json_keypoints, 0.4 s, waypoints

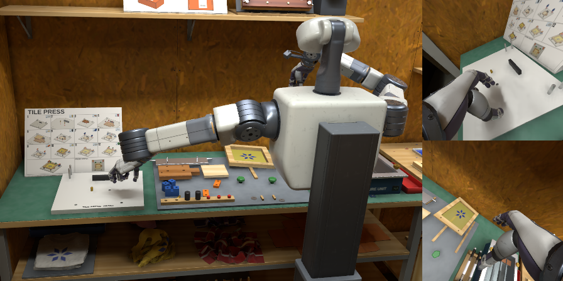R 612 -125 405, 0 0 -100, 100 0 0, 96, tips 15 -12 123, 21 106 124, 4 106 125, -13 107 122, -28 104 102. L 507 591 77, 32 3 -95, -3 -100 -4, 63, tips 15 -12 125, 23 -89 126, 6 -90 125, -10 -40 65, -21 -40 59. Base. Camera -1130 549 869, 92 -17 -36, -17 -99 4
{"right": {"points": [612.5, -124.8, 525.4, 554.4, -124.8, 405.4, 670.4, -124.8, 405.4], "thumb": [14.9, -12.0, 123.1], "index": [21.1, 105.6, 124.2], "middle": [3.9, 106.3, 125.3], "ring": [-12.5, 106.7, 121.6], "little": [-28.1, 104.3, 102.2]}, "left": {"points": [469.3, 587.7, 191.1, 506.3, 549.3, 75.9, 508.5, 632.0, 78.8], "thumb": [15.3, -11.6, 124.8], "index": [23.2, -89.2, 126.1], "middle": [6.0, -89.7, 125.4], "ring": [-9.8, -40.4, 65.0], "little": [-21.2, -39.6, 58.6]}, "base": [0.0, 0.0, 0.000]}

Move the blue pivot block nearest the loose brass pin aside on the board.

{"right": {"points": [612.5, -124.9, 525.7, 554.5, -124.8, 405.7, 670.5, -124.8, 405.7]}, "left": {"points": [477.2, 424.9, 194.9, 479.0, 381.3, 74.7, 482.9, 469.5, 75.2], "thumb": [15.0, -5.2, 124.8], "index": [23.3, -89.1, 126.1], "middle": [6.0, -88.3, 125.3], "ring": [-9.8, -40.9, 66.0], "little": [-21.1, -38.6, 59.5]}, "base": [0.0, 0.1, 0.000]}
